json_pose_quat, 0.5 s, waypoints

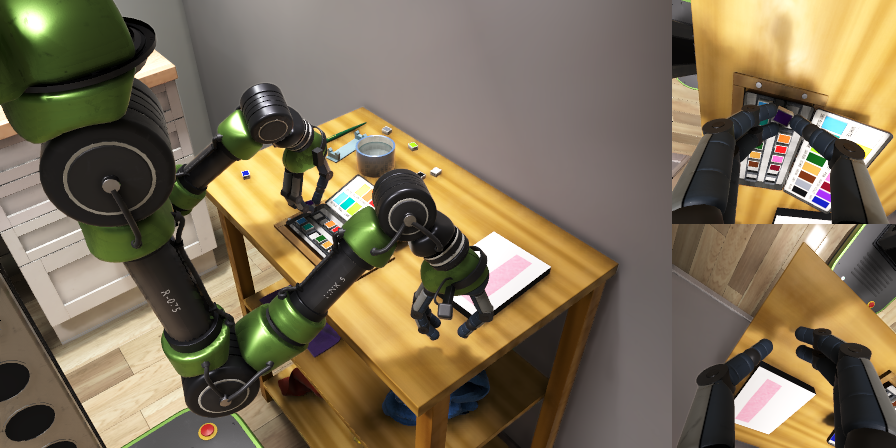R 424 -378 62, 0 0 -100, -65 76 0, 25, tips 0 -21 145, 12 21 147, -12 20 147. L 456 20 48, 0 0 -100, 99 12 0, 11, tips 0 15 145, 12 -16 147, -12 -12 146. Base. Camera -32 -770 771, 43 63 -65, 79 -61 -6
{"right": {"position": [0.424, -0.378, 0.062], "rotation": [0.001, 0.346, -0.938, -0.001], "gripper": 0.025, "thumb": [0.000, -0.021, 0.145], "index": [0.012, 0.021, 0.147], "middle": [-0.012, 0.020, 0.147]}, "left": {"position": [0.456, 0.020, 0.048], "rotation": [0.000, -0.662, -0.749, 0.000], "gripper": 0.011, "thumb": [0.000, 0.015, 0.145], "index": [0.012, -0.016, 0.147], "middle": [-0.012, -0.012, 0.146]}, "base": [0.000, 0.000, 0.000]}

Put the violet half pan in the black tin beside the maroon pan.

{"right": {"thumb": [0.000, -0.022, 0.145], "index": [0.012, 0.020, 0.147], "middle": [-0.012, 0.021, 0.147]}, "left": {"position": [0.462, -0.094, 0.048], "rotation": [-0.002, -0.613, -0.790, -0.001], "gripper": 0.000, "thumb": [0.000, 0.012, 0.144], "index": [0.012, -0.011, 0.145]}}
